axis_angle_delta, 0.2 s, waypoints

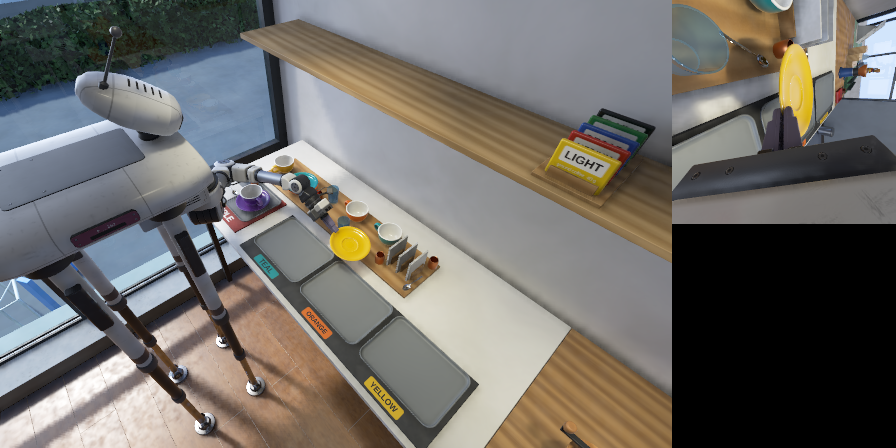R 620 -222 137, 11 -81 -58, 8 -57 82, 3. Base. Camera 17 -912 1123, 46 52 -72, 75 -66 1

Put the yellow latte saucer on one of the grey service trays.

position: -1.2 -5.2 -0.3; rotation: -0.18 -0.18 -0.97 2.6; gripper: 0.0
base: 0.0 0.0 0.0
